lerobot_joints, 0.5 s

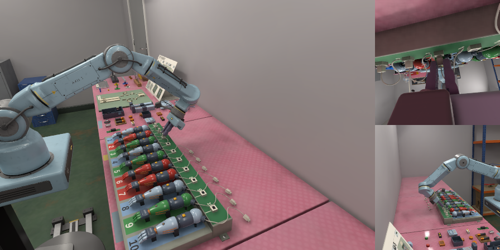R joints -5 62 -7 68 -32 111 -41, 580 13 49, -66 -2 -75, 4 -100 -1, 11. Torso joints 513. Base. Camera 360 -822 492, 33 84 -44, 92 -38 -3
{"j1.pos": -4.9, "j2.pos": 62.1, "j3.pos": -6.6, "j4.pos": 68.4, "j5.pos": -31.8, "j6.pos": 111.1, "j7.pos": -40.6, "grip.pos": 15, "t1.pos": 512.6, "forward.pos": 0.0, "left.pos": 0.0, "turn_left.pos": 0.0}

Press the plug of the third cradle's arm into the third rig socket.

{"j1.pos": -4.8, "j2.pos": 63.0, "j3.pos": -6.5, "j4.pos": 68.9, "j5.pos": -30.7, "j6.pos": 109.1, "j7.pos": -39.6, "grip.pos": 0, "t1.pos": 511.9, "forward.pos": 0.0, "left.pos": 0.0, "turn_left.pos": 0.0}
